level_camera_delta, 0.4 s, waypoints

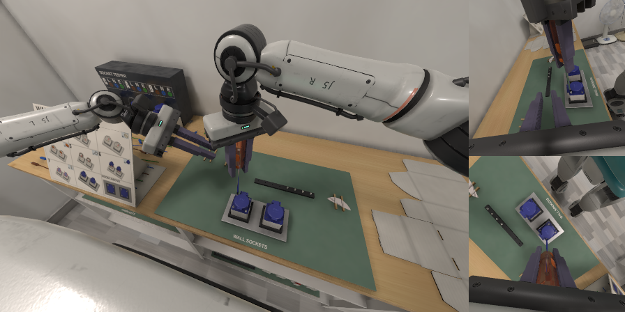R 10 323 251, 0 100 0, -91 0 -42, 25. L -67 329 322, 83 55 0, -12 19 -97, 20. Base. Camera 545, 0 74 68, 100 0 0

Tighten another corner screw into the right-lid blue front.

R500507502499610499475 L500500501500500500500 B500500500
